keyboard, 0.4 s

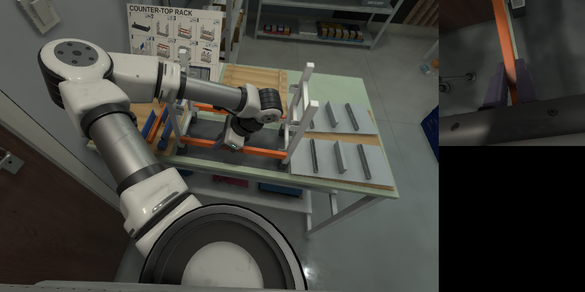R -10 531 366, -54 84 10, 19 1 98, 12. Base. Head 2 56. Camera 1453, 0 83 56, 100 0 0

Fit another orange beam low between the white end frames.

> w5 x11
